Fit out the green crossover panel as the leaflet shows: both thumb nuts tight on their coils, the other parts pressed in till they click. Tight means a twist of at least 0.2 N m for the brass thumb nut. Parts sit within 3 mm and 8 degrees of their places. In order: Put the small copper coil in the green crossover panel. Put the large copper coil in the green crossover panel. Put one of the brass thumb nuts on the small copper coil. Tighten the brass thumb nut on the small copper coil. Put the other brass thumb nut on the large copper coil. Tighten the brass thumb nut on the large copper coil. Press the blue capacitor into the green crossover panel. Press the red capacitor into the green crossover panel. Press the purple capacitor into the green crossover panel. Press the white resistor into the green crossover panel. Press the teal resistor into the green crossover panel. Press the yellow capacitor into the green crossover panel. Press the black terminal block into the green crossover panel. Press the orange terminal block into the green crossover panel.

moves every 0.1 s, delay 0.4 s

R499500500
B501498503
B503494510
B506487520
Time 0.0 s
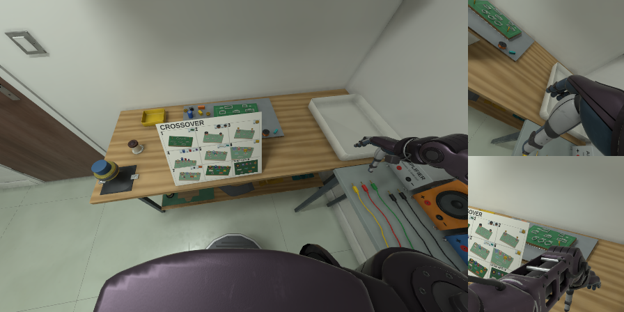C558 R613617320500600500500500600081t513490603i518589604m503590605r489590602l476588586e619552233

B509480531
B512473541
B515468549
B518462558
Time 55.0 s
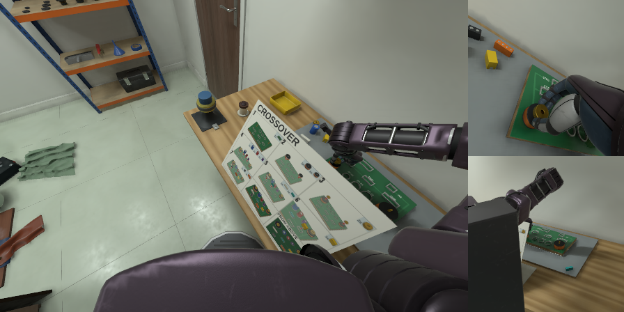C558 R600630324500600500595500532024t514520605i520556606m505557605r492536547l482536543e610548271

R500499499501443500500i500499499r500500504l501498503
R499498500501452500500l500499502
R499498501502460501500r500500502l501499502
R499499501501464501500
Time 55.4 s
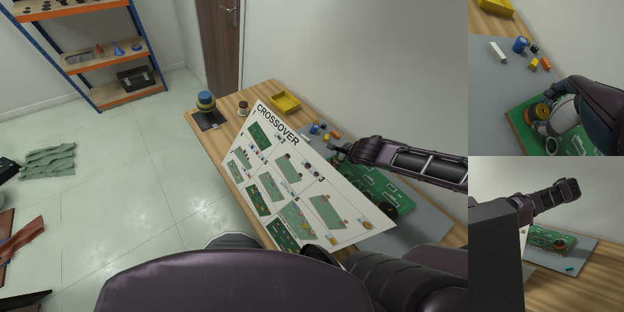C558 R599630324500600498542502591032t513517605i520561606m505561605r492535550l482534547e617554250

R500499501501466500500l500500501
R500500500501467500500r500500501l500500501
R499500500501466500500
R499499500500465500500r500499501
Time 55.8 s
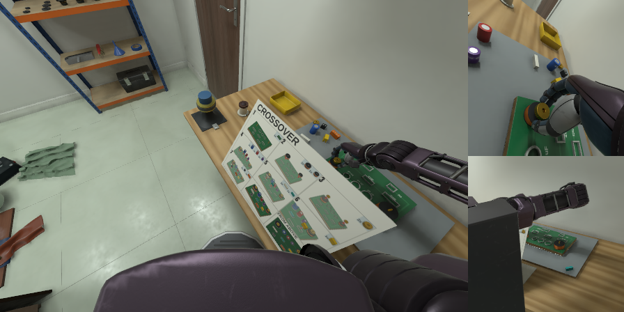C558 R599630324500600499485501599031t513517605i520561605m505561605r492534554l482532549e618556244

R498499501500457500500
R498499501500449500500
R497499501501442501500
R497499500500441501500e484515544
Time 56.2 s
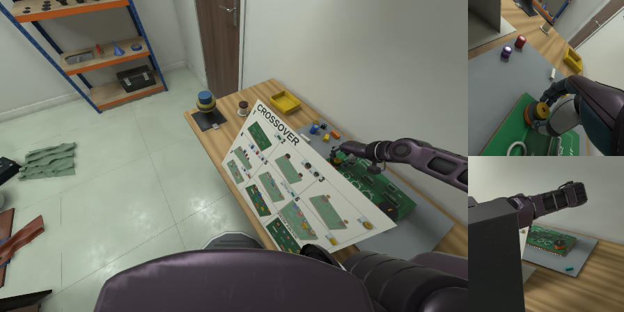C558 R600630324500600499444501583031t513517605i520561605m505561605r492534555l482532550e618555248

R497499500500457501500
R499500499500478500500
hold
hold
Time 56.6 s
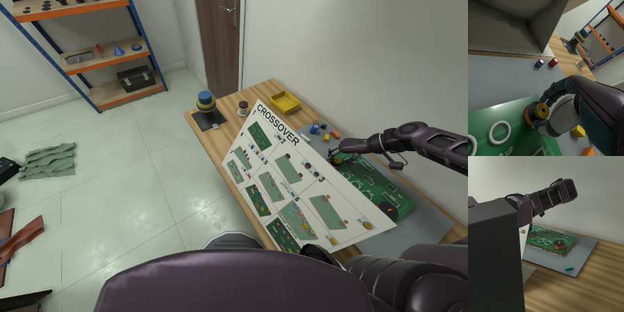C558 R600630324500600500404500526031t513517605i520561605m505561605r492533556l482532550e614556263

hold
Rt500506500i500496500m500495500
hold
Ri500496500m500495500
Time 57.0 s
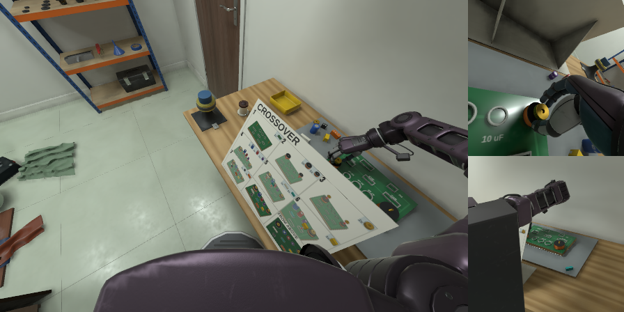C558 R600629324499600501400499507031t513517605i520561605m505561605r492533556l482532550e612558267

Rt500504500i500496500m500496500
Rt501511497i499496499m500495498r500500499
Rt502524491i498490497m499489495r500500498l500501498
R499499499500507500500t503531486i498487495m499486493r500500497l501500498
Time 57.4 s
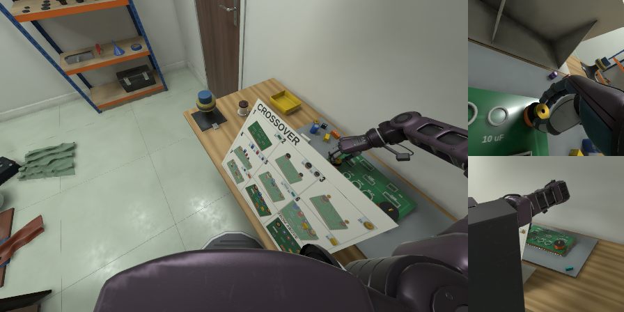C558 R600629324500600500400500507022t513522605i520556605m505557606r492533555l482532550e612558267

R499499499500526500500t502526489i498488496m499488495
R498499500500544499500i498487496m500487495r500500498l501500498
R499499500500554500500t502524491i498488497r500500498
R499499500500554500500t502522492i498489497m500488496r500500498l500500498
R499499500500547500500t502520493i498490497m500489496r500500498l500500498
R499499500500542500500t502517494i498492498m500491497r500500498
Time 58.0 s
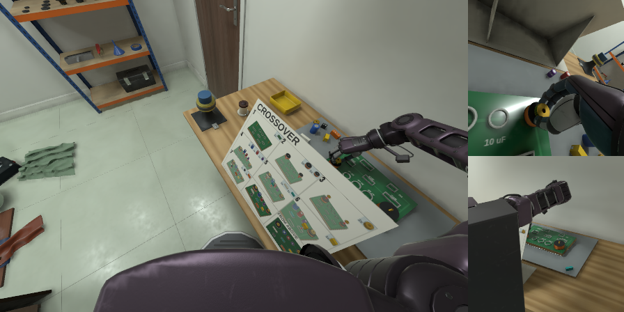C558 R600630324500600500404500527018t513525604i520556605m505556605r492533553l483533548e615557259

R499499500501538500500t501515495i499493498m500492497r500500498l500501498
R499499500501536501500t501514496r500501498
R499499500500534501500t501513496m499493497
R499500500500535500500l500501499
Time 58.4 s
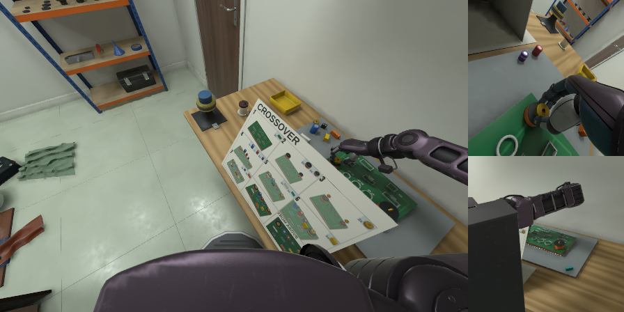C558 R600630324501600499441501581019t513524604i520556605m505556605r492533551l482533545e618556247

R499500500500538499500t502514496i499494498r499501499
R500499500500542500500t502516495i499493498m500491497
R500499500500547500500t502519494i499491498m500490497e498499519
R500499500500552500500t502520493i498490497m500489496r500501499
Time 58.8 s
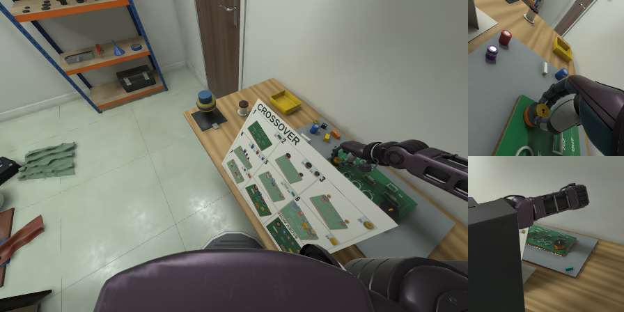C558 R599629324500600499484501599019t512524604i520556605m505556605r492534548l482534544e618556243

R500499501501555499500
R500499500501557500500t502519493m500490496r500501499e489500544
R500499500500551500500t502518494i499492498m500491497l500501500
R499499500499541500500m500492497
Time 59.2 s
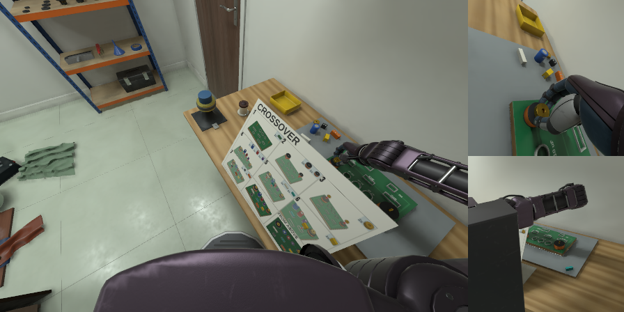C558 R599630324500600499540501592019t512524604i521556605m505556605r491535548l482535543e618556249

R499500500499533500500t502518494i499493498
R500499499499529499500t502517495
R500498499500523499500t502516495e482472532
Rm499493497
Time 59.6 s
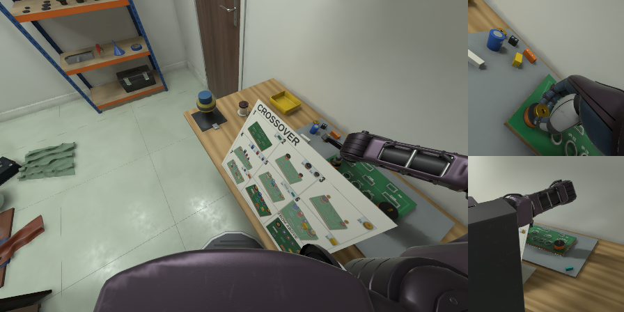C558 R599630324499600501590500545019t512524604i520555605m505555605r492536547l482535543e613556264

R500499499500504500500i499494498
Rt503516495
hold
R500499499500499500500t502512497i499496499m500495498
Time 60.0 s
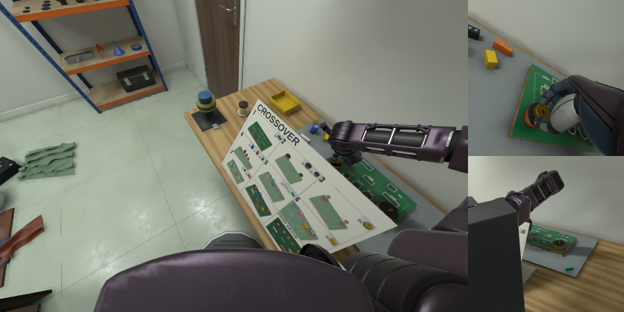C558 R600630324500600500599500512019t512524604i520555605m506555605r491536547l482536543e608547275

R500499499500495500500t500503500i500499500m500499500
R500499499500487500500t499499500i500501500m500501500
R499499499500469500500t499497500i500503500m500504500
R498500499500451500500t499497499i500505500m500505500e524516453
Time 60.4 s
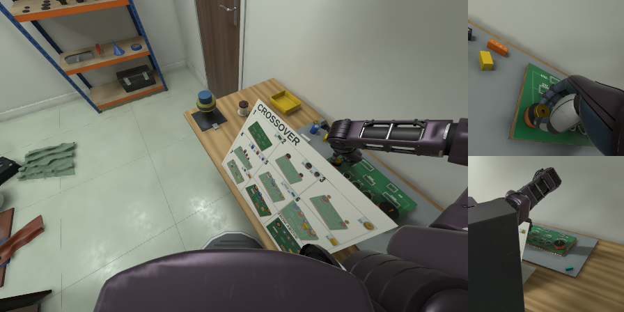C558 R600630324500600500600500510019t512523604i520555605m505555605r491536547l482536543e607547276

R498500499500440500500i500504500
R500499499500438500500t500498500i500502500r500500501l500499502
R499498499501438500500r500499503
R499499499501439500500t501499500i500501500r500497504l501498505
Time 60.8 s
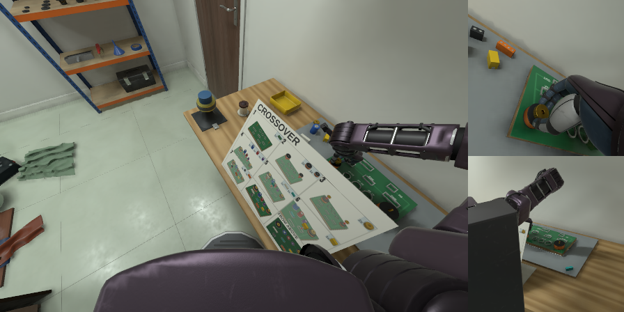C558 R600630324500600500593500536024t512520605i520557605m505557605r491536547l482536543e612549267

R499499499501448500500m501501500r500499505l500499502
R500498501501458500500l501498503
R500499501501464501500r500500503l500499502
R500499501501465501500
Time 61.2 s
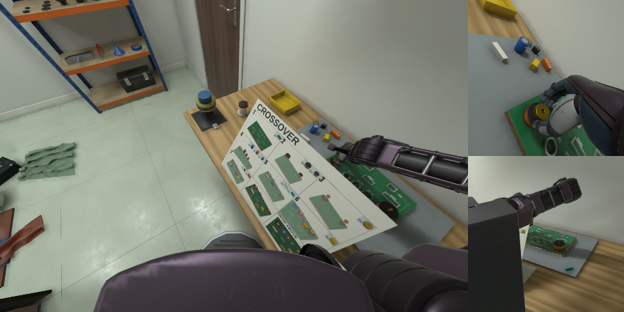C558 R599630324500600498539502592030t512518604i520560605m505560605r492535549l482535545e618554248

R500499501501466500500r500500502
R499499501501466500500r500500502l500500501
R498499500501465500500
R498499500500460500500l501500501
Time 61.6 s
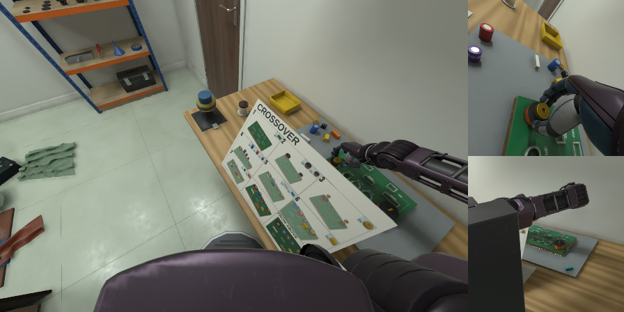C558 R599630324500600499484501599031t513518604i520561605m506561605r492534553l482533548e618555244

R498499500500451500500
R498499501500444501500
R497499501501440501500
R497499500501450501500e485515536
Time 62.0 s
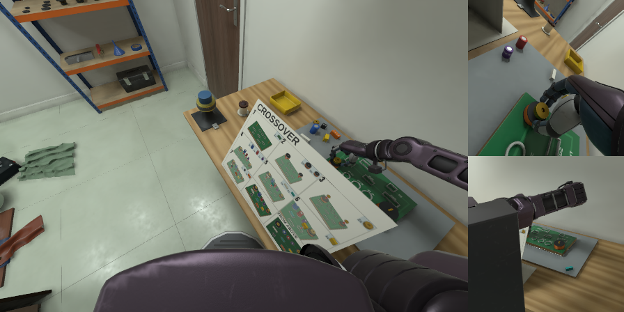C558 R600630324500600500442501582031t513518604i520561605m506561605r492534555l482532549e617554250

R498499499500472500500
hold
hold
hold
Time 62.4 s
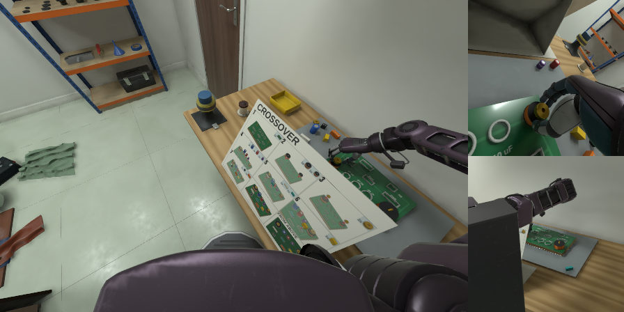C558 R599630324500600500403500523031t513518604i520561605m506561605r492534556l483533550e613556265

R499499500500500500500t500504500i500496500m500495500
hold
Rm500495500
R499500499t500504500i500496500m500496500
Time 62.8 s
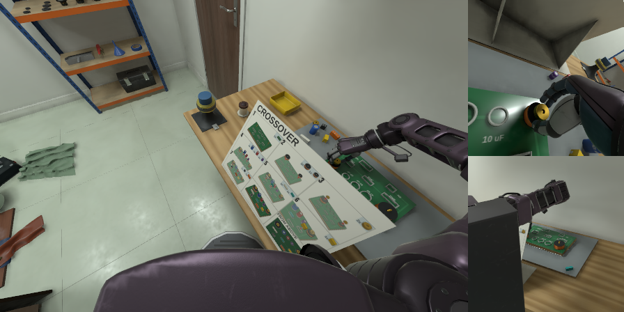C558 R599631324500600500400500507031t513518604i520561605m506561605r492534556l483533550e612559267

Rm500499500
Rt500499500i500501500
Rt501513496i499495498m499493497r500500499l500500499
Rt503526490i498488496m499486494r500500497l500500498
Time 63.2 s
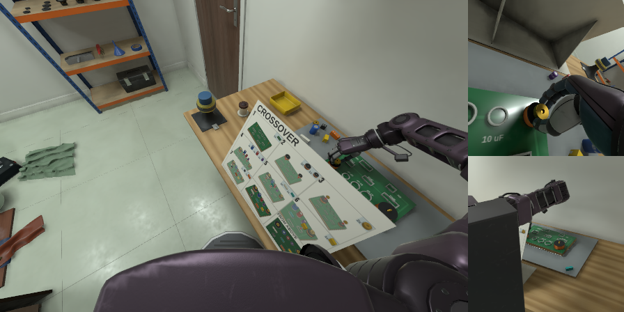C558 R600631324500600500400500507022t513522604i520556605m505556605r492534556l482533550e612559267

R499500499500503500500t504532486i498484495m499483493
R499499499500520500500m499484492l501500498
R499499499500540499500t504531486i497485495m499483493r500500498l501500498
R499499499500553499500t504529488i497487496m500485494r500500498
R499499499500554500500t503525490i497488496m501487495r500500498l500500498
R499500499500550500500t503522492i498489497m501489496r500500498l500500498
R499500499501543500500t502517494i498491497m500490496r500500498
